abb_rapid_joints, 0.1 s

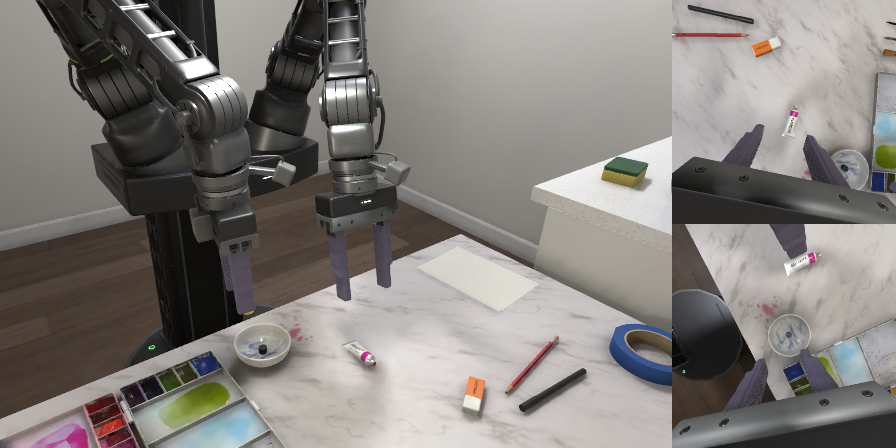R joints 12 31 15 101 -31 52 -56, 527 -195 114, 2 7 -100, 98 -21 0, 50. L joints -29 52 -6 82 -26 43 35, 608 -32 109, 24 -3 -97, -12 -99 0, 60. Torso joints 532. Camera 1062 -446 512, -70 55 -44, 61 79 3
T_ROB_R: MoveAbsJ [11.6,31.5,15.1,101.4,-31.2,51.7,-56.3], vmax, fine, tool0;
T_ROB_R: g_MoveTo 50.2;
T_ROB_L: MoveAbsJ [-28.6,51.8,-6.0,82.3,-26.1,43.4,34.6], vmax, fine, tool0;
T_ROB_L: g_MoveTo 60.1;
Set_torso [532.0];

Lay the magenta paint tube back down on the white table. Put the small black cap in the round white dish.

Stop;
